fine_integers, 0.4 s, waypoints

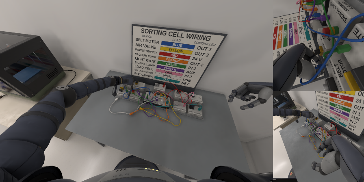R 340 -411 1160, -41 64 -66, 91 35 -22, 16, tips 15 25 124, 15 69 125, 6 43 74, -10 40 66, -22 39 59. L 741 53 893, 80 -11 -59, 13 99 -1, 1, tips 16 -35 124, 16 -57 126, 6 -45 64, -10 -43 57, -22 -41 52. Base. Head 0 50. Camera 126 0 1496, 64 0 -77, 0 -100 0
34036,-41072,115953,-13993,-18420,-3646,1614,1529,2503,12395,1545,6894,12536,640,4340,7414,-1016,4002,6588,-2166,3930,5939,74112,5304,89259,1341,22044,-865,138,1562,-3483,12422,1645,-5736,12578,634,-4506,6401,-1030,-4255,5702,-2204,-4107,5211,0,0,0,1,8811

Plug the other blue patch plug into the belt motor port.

34017,-41003,115954,-13980,-18479,-3628,1626,1537,2482,12397,1537,6877,12532,636,4350,7434,-1021,3994,6558,-2105,3942,5859,74220,5904,87849,1337,22050,-832,20,1705,-5820,11510,2015,-3266,11497,621,-4483,6325,-977,-4303,5636,-2213,-4180,5063,-1,-4,4,-1,8808
